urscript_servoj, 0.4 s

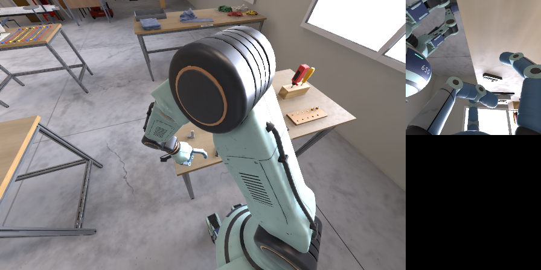R joints -35 26 116 -27 57 93, 313 135 63, -12 -46 -88, 81 -56 19, 77, tips 0 28 102, 48 28 147, -49 28 147. Torso joints 278. Base. Camera 41 186 658, 55 -19 -81, -32 -95 0
servoj([-0.6078, 0.4554, 2.0276, -0.4729, 1.0007, 1.6169])
rq_move(117)
set_thumb([0.000, 0.028, 0.102])
set_index([0.048, 0.028, 0.147])
set_middle([-0.049, 0.028, 0.147])
set_torso([0.278])
set_base([0.000, 0.000, 0.0000])

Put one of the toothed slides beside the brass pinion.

servoj([-0.5042, 0.4323, 2.0631, -0.2953, 0.9795, 1.1879])
rq_move(116)
set_middle([-0.048, 0.028, 0.147])
